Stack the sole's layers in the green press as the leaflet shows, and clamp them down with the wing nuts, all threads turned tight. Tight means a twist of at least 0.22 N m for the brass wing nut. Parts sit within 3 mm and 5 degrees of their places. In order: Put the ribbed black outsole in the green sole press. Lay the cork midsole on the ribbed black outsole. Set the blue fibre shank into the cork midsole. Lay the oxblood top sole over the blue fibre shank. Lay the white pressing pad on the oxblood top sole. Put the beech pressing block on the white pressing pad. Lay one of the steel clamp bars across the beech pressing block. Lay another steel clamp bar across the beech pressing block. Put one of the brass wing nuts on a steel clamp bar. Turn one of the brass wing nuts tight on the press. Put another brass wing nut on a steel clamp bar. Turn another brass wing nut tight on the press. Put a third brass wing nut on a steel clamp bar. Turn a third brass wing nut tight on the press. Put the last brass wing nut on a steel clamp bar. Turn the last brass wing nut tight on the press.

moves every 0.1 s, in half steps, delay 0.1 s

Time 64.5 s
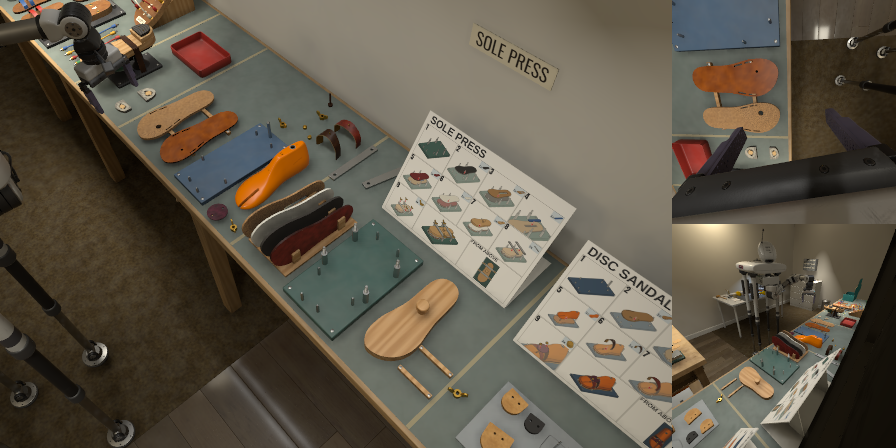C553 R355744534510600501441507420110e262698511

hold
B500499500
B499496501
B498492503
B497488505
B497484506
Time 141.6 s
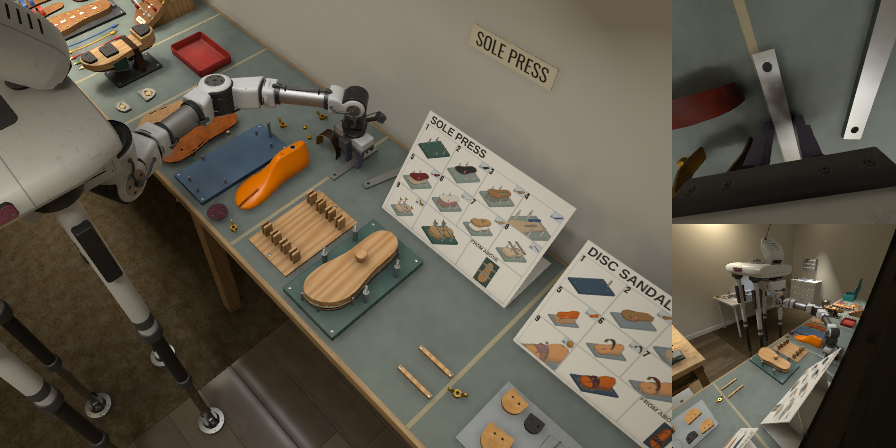C553 R512801526500600500567500426031e421740532

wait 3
R500500500502498500469
hold
R500502500500500500500
hold
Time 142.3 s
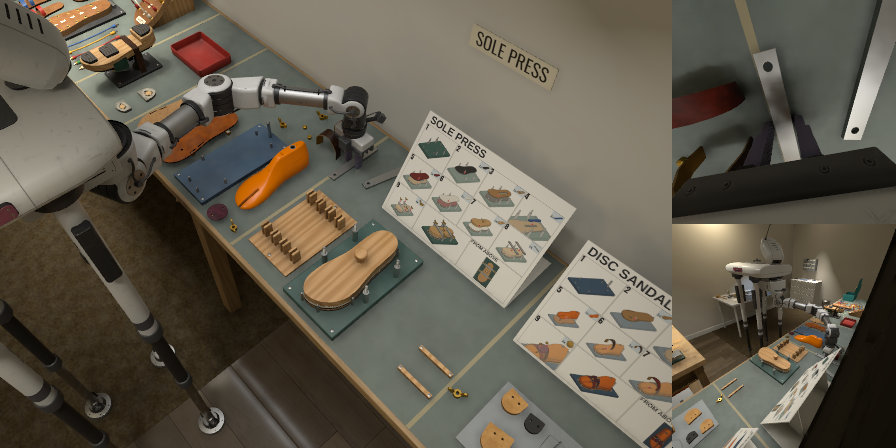C553 R512801526500600500567500426023e421740532

hold
hold
R500490496500498500500
R501472488500492500500
R503446466500480500500e508470499
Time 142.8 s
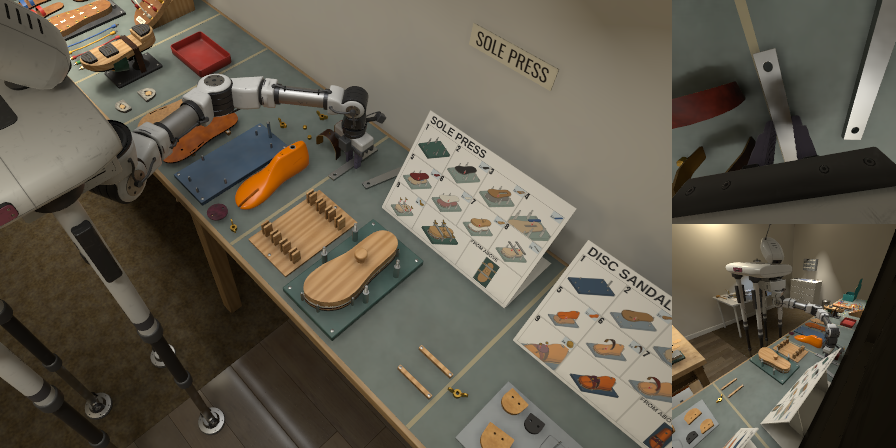C553 R511800526500600500567500426023e421740532

R506426438500464500500e513462495
R509414414500450500500e519462490
R508414404500444500500e525460486
R508422398500442500500
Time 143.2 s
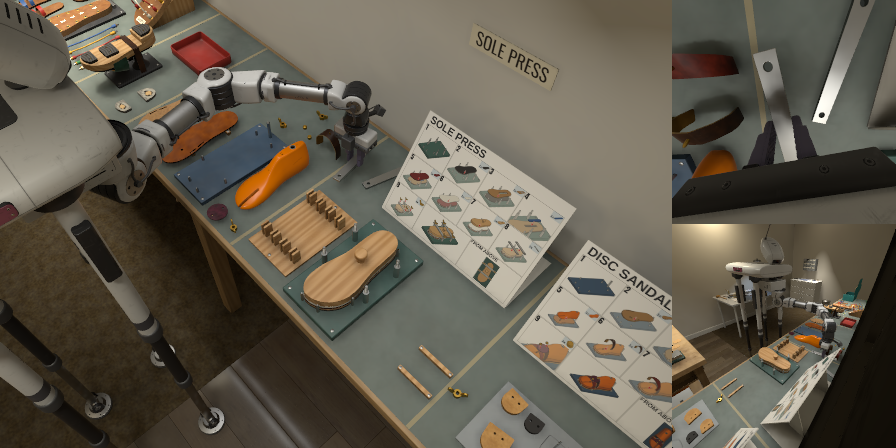C553 R513787515500600500582500443023e423733531

R509434394500440500500
R509448388500440500500
R508468382500440500500e546482464
R510482376498442498500e548486461
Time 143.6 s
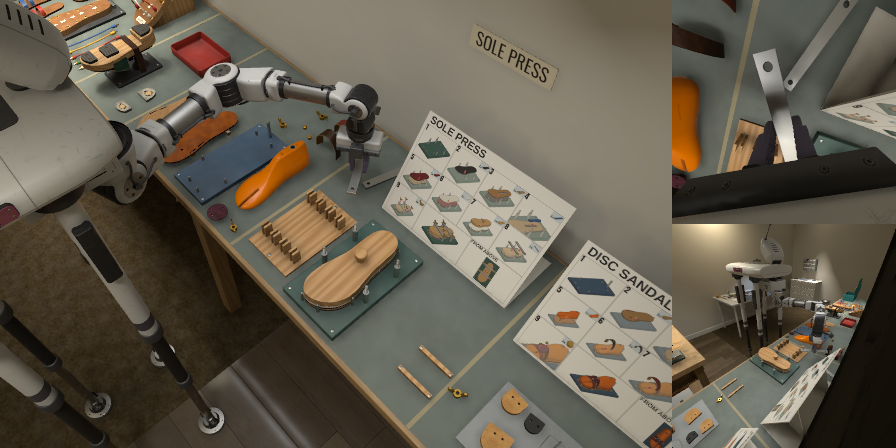C553 R514774494500600500598500481023e431727526

R511492372498442500500e553490453
R511496370498440500500e556498447
R511500370500440500500e556498441
R511500370500440498500e555496435
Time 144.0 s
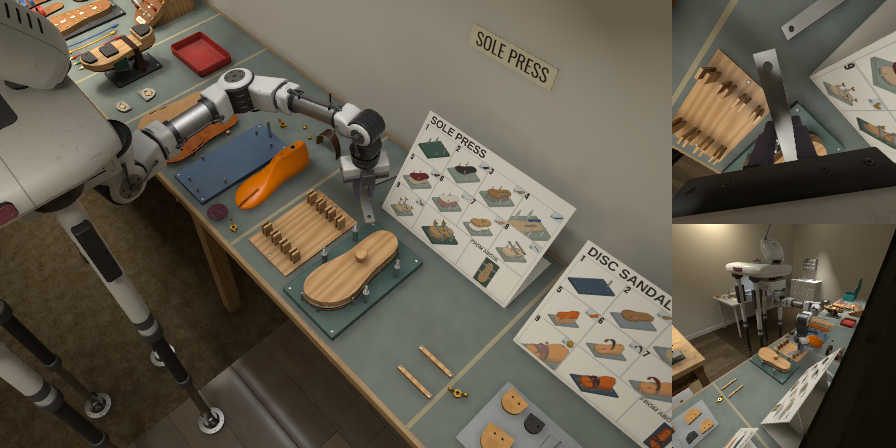C553 R517772469500600500598500522023e441725517

R509500372500442500500e553494431
R507506388500448500500e547500434
R506512416500458500500e531502453
R503520450498474500500e517510474
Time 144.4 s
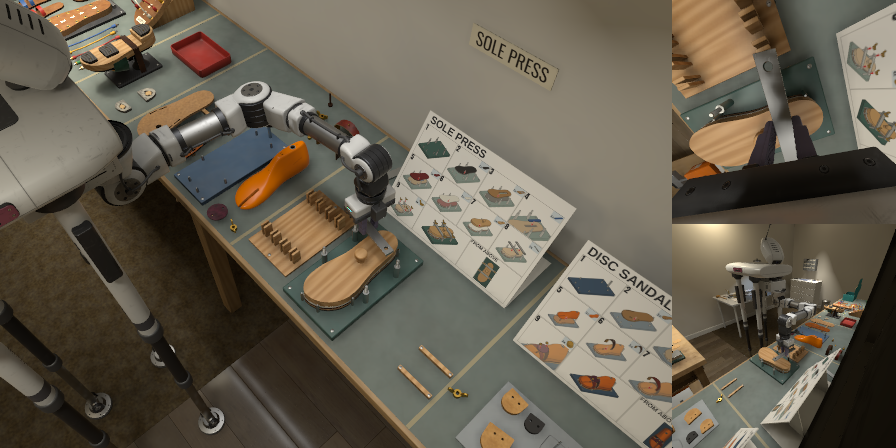C553 R519772444500600500582500558023e452724504

R502510480498488500500
hold
hold
hold
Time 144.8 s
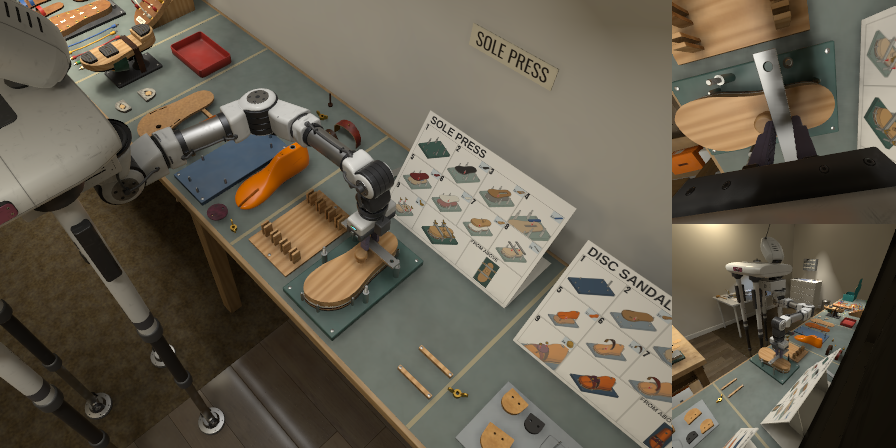C553 R519775437500600500574500567023e455726500

hold
R506498505500500498500
R511502509
R519506516498498498500
R520510518496498498500
